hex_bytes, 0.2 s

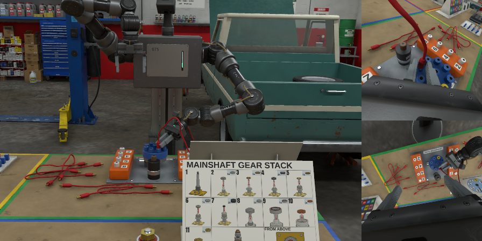R -225 229 1717, 0 100 0, 100 0 4, 110. L -84 563 1649, -69 51 -51, -60 0 80, 22. Base. Camera 697, 1 26 96, 100 -2 0

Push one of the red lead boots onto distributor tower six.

79082C8217EC8028ED5A1817809781800800800CB0800800800
